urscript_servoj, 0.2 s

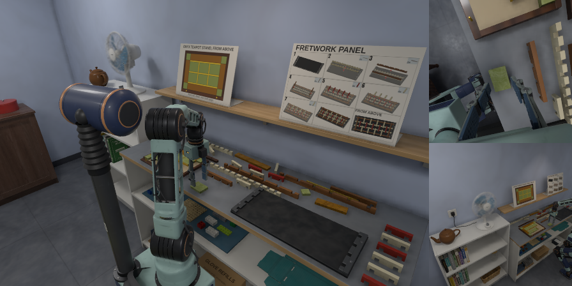R joints -29 5 8 110 -1 65 129, 351 235 45, 0 0 -100, 100 -4 0, 56. Torso joints 118. Base. Camera -286 -521 694, 63 64 -43, 70 -72 -4
servoj([-0.4984, 0.0834, 0.1403, 1.9144, -0.0120, 1.1423, 2.2546])
rq_move(152)
set_torso([0.118])
set_base([0.000, 0.000, 0.0000])

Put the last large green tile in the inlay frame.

servoj([-0.5029, 0.1027, 0.1446, 1.9363, -0.0158, 1.1010, 2.2566])
set_base([0.000, 0.000, 0.0001])
